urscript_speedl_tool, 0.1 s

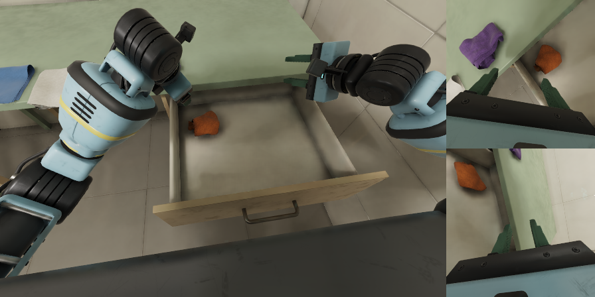R 169 285 410, -48 46 75, -7 -87 49, 39. L -129 320 387, -10 82 57, 66 48 -58, 90. Base. Head -8 58. Camera 1177, 0 85 53, 100 0 0

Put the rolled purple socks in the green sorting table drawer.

speedl(in_tool([0.000, 0.000, 0.000, 0.00, 0.00, 0.00]), a=5) # right
rq_move(165) # right
speedl(in_tool([0.018, -0.123, -0.019, -0.08, -0.02, -0.61]), a=5) # left
rq_move(40) # left
set_base([0.000, 0.000, 0.00])
set_head([0.00, 0.00])
